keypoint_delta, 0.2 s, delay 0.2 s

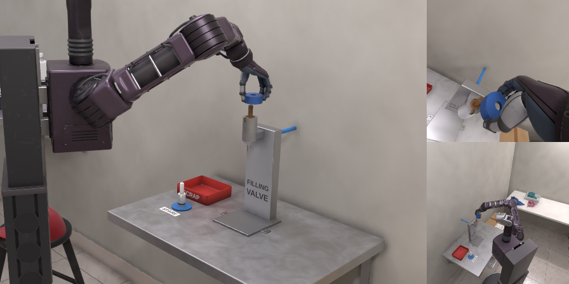R 125 363 1631, 0 100 0, 86 0 51, 48, tips 13 9 105, 17 70 105, 3 70 105, -11 63 102, -23 65 92. Base. Camera 775, 1 29 96, 100 -3 0

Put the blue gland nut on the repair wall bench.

R512551406513499506485499495t500522496i499488499m501492499r500498499l500501500 B500500500
